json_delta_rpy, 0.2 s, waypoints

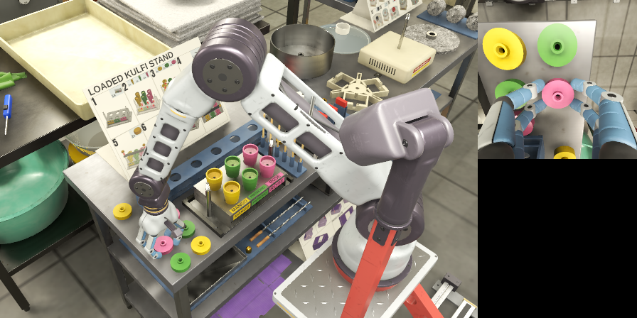R 657 273 15, 0 0 -100, 0 100 0, 39, tips 19 -27 146, 18 29 146, -18 28 146, -18 -26 146. Camera 36 609 992, 51 -50 -70, -70 -72 0

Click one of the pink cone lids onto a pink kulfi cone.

{"arm": {"position": {"x": -0.8, "y": -0.6, "z": 20.0}, "rotation": {"roll": 0.0, "pitch": 0.1, "yaw": 0.0}, "thumb": {"thumb_x": 0.0, "thumb_y": 0.0, "thumb_z": -0.1}, "index": {"index_x": 0.0, "index_y": 0.6, "index_z": 0.0}, "middle": {"middle_x": 0.0, "middle_y": 0.9, "middle_z": 0.0}, "ring": {"ring_x": 0.0, "ring_y": 4.0, "ring_z": 0.0}}}
